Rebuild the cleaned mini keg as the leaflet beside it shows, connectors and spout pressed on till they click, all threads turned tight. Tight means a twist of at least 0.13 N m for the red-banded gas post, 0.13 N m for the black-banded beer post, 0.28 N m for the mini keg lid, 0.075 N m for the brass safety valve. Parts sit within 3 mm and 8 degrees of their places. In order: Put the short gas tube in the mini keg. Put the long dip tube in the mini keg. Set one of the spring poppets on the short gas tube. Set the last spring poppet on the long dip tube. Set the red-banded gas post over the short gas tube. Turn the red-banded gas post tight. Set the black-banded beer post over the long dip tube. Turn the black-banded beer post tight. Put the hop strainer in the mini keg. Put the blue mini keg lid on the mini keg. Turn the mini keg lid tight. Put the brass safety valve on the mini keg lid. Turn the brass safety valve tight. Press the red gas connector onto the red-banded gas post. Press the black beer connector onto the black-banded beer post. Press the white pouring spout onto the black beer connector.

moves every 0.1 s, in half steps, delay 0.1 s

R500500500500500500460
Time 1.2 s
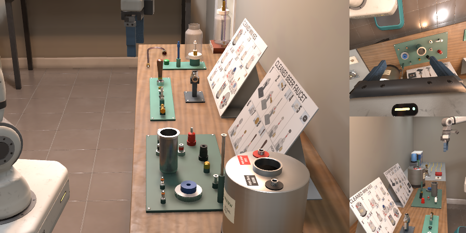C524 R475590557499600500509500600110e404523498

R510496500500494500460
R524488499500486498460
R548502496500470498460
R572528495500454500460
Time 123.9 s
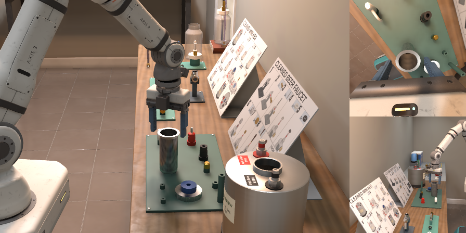C524 R495657577500600500591500459078e441538530

hold
hold
R500498500
R500490500
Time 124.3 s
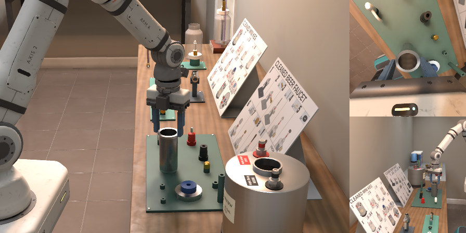C524 R495657577500600500591500459062e441538530

R500482500
R500476500
R500474500
R500482500
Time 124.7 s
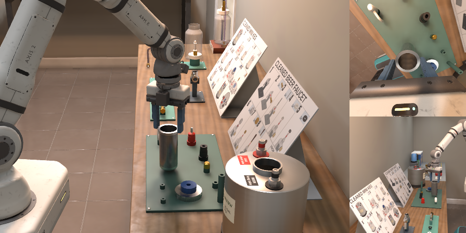C524 R495652577500600500591500459062e439536528

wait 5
R500500500
hold
R500500500
hold
hold
R510472488
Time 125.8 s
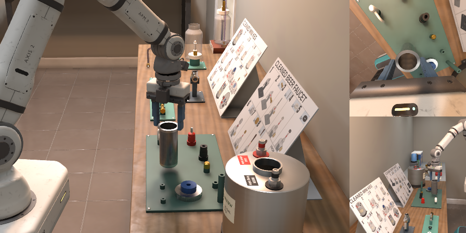C524 R495652577500600500591500459062e439536528

R521444473
R536418451
R545410434
R555408424
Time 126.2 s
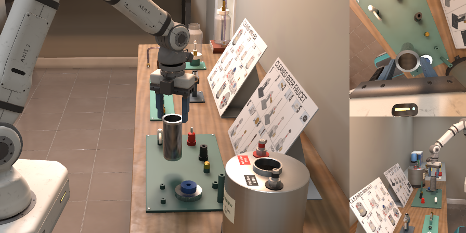C524 R499642571500600500591500459062e437533523

R559412418498500500500
R561416416
R561420416
R563422413
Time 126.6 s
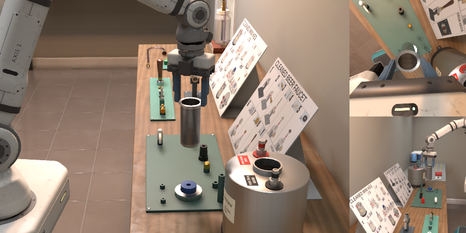C524 R511623555500600500591500460062e435530513

R563424413
R565426411
R565430409
R568434407
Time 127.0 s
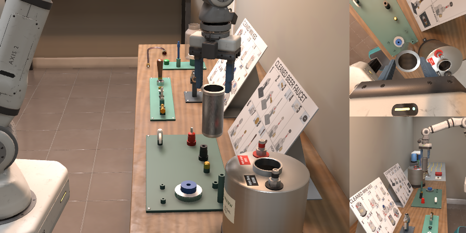C524 R524607536500600500591500460062e438530508

R568440407
R570448403
R572458401
R566484407
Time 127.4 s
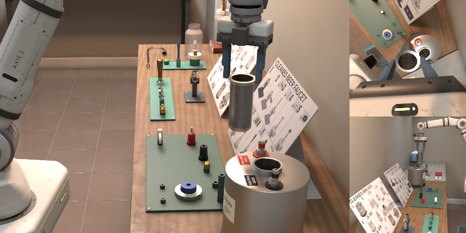C524 R539594517500600501592500460062e447534502

R557514422
R536546451
R519564475
R504554494
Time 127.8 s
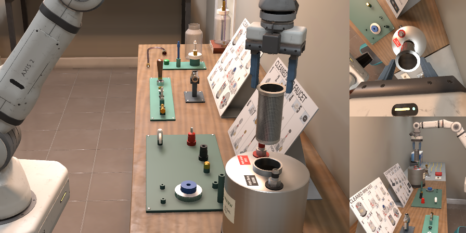C524 R551596501500600501591500460062e458540497

R500530500
R498512500
hold
hold
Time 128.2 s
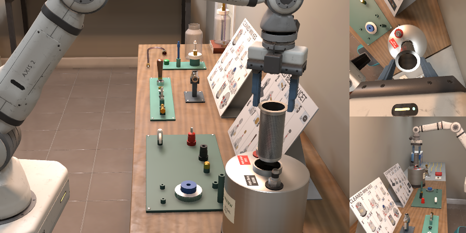C524 R551604500500600500592500460062e458541497

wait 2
R498508500
R496518498
R496524498
R498526500
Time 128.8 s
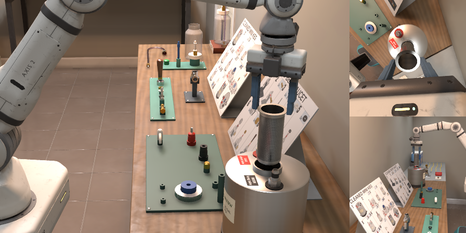C524 R551606500500600500592500460062e458541497

R500532500
R500540500
R500554500
R500566502
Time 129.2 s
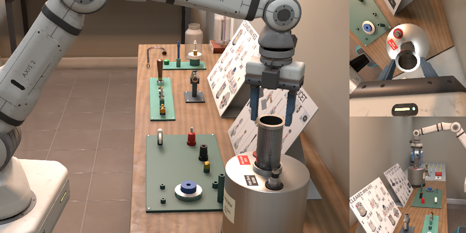C524 R551613499500600500591500460062e459541497

R500574502
R500572500
R498558500
R498546500
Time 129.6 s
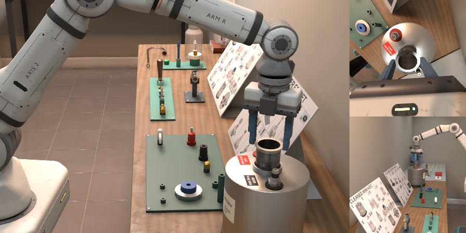C524 R551628500500600500591500460062e462543497

R498536500
R500528500
R500516500
hold
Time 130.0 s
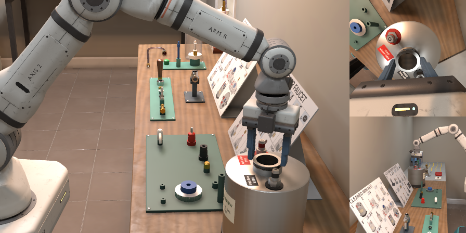C524 R551636500500600500591500460062e464545497

hold
hold
R500498500500500500510
hold
R500500500
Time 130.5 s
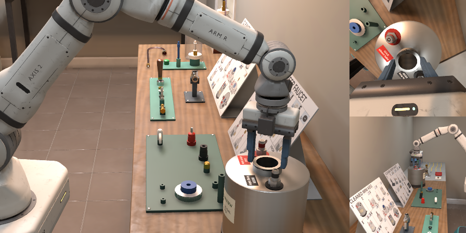C524 R551637500500600500591500460062e464545497

hold
R498486502500498500488
R492462506500494500500
R481446519498474500500
